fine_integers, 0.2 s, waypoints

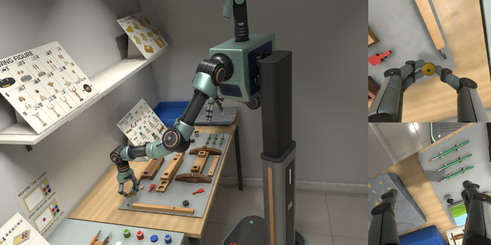R 433 -237 162, 0 0 -100, 0 100 0, 126, tips 0 -75 146, 12 74 147, -12 74 147. L 430 548 60, 0 0 -100, 12 99 0, 19, tips 0 19 144, 12 -17 146, -12 -18 146. Base. Camera -673 1231 992, 63 -66 -42, -76 -63 -15
43346,-23700,16183,6,-31389,38,12610,0,-7490,14558,1152,7364,14673,-1151,7365,14673,43023,54844,5995,1828,31337,49,1879,0,1854,14446,1152,-1717,14626,-1151,-1754,14574,0,0,0

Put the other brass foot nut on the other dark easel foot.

43323,-23717,16186,6,-31406,21,12610,0,-7487,14559,1151,7360,14675,-1152,7360,14675,40888,51158,7854,1973,31295,-39,426,0,1254,14346,1152,-1162,14418,-1152,-1395,14464,-11,-2,2
